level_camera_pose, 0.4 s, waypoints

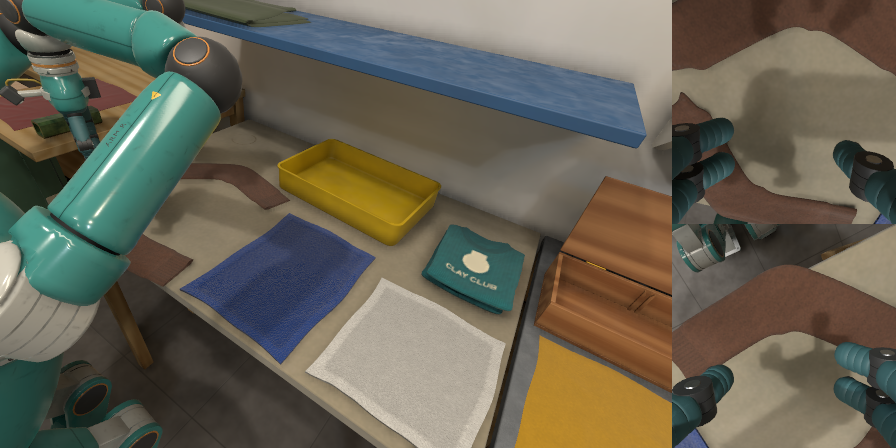R -428 343 583, 1 100 0, -55 0 83, 60, tips 0 -39 145, 12 38 146, -12 38 146. L -312 349 758, 0 100 -1, 94 0 -33, 59, tips 0 39 146, 12 -38 147, -12 -38 147. Base. Camera 1342, 6 62 78, 100 -10 0
R393586396501600500445500583060t500500500i500500500m500500500 L422587439500600499594500467059t500500500i500500500m500500500 B500500500

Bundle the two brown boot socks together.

L422587439500600499594500467060 B502512500
